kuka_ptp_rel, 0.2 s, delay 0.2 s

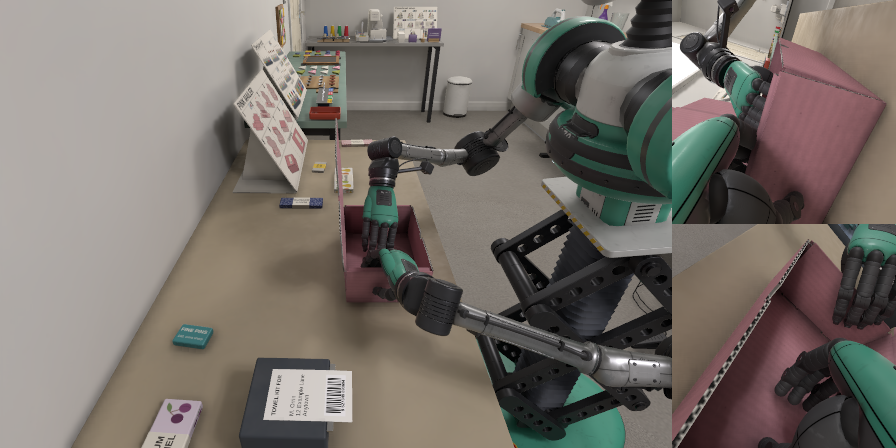R joints 29 22 -31 102 59 -82 -56, 441 -40 18, 10 2 -99, -3 100 1, 39, tips 15 21 124, 21 74 125, 4 75 125, -13 75 122, -27 77 109. L joints 9 38 -13 106 96 -58 -103, 464 126 44, 52 -40 -75, 20 92 -35, 6, tips 18 -39 122, 20 -61 123, 4 -59 124, -12 -60 121, -28 -65 109. Torso joints 242. Base. Camera 529 701 560, 2 -84 -55, -100 -2 0

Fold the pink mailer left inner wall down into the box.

R: GRIP(44.1)
R: SET_index({index_x 1.0, index_y 0.5, index_z -0.2})
L: PTP_REL {A1 -0.05, A2 -0.04, A3 0.06, A4 0.03, A5 -0.04, A6 -0.04, A7 0.00}
L: GRIP(25.0)
L: SET_thumb({thumb_x 0.4, thumb_y 2.7, thumb_z -0.4})
L: SET_index({index_x -0.1, index_y -1.1, index_z 0.2})
